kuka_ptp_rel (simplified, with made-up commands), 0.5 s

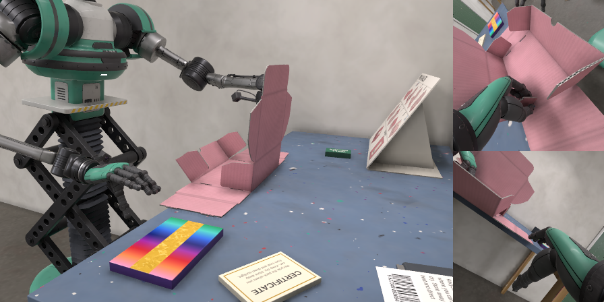R joints -31 34 -7 115 -87 -22 116, 415 -282 767, 69 -2 -73, 73 -2 69, 96, tips 15 -13 123, 21 104 125, 4 107 126, -13 107 122, -28 105 102. L joints 62 12 -50 51 66 -75 -66, 596 71 800, 8 21 -97, -3 98 21, 14, tips 14 -42 122, 22 -58 124, 5 -84 121, -12 -89 121, -27 -74 109. Torso joints 259. Base. Camera 890 -914 1089, -37 89 -25, 92 38 1

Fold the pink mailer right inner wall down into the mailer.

R: PTP_REL {A1 12.02, A2 2.00, A3 -13.29, A4 -18.22, A5 -21.99, A6 -13.68, A7 25.05}
L: PTP_REL {A1 -0.04, A2 0.06, A3 0.01, A4 0.11, A5 0.01, A6 -0.01, A7 0.03}
L: GRIP(0.1)
